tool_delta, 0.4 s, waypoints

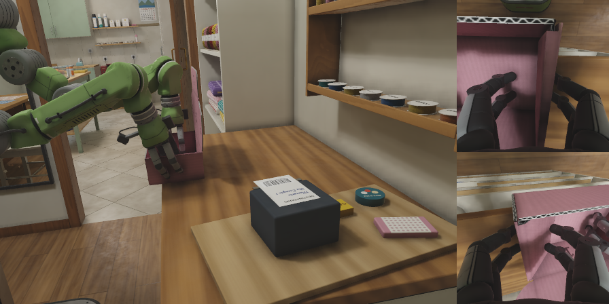R -168 311 833, 27 93 26, -17 -22 96, 50, tips 18 -31 146, 18 35 146, -18 28 146, -18 -28 146. L -187 337 1025, 1 100 -3, -17 3 98, 55, tips 18 36 147, 18 -35 146, -18 -37 147, -18 35 146. Base. Camera 1193, -2 32 95, 100 6 0

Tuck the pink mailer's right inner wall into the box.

R504492513506502499481t500510498i500489499m500489499r500512498 L503501513497501499517t500500500i500483502m500506500r500500500 B500500500
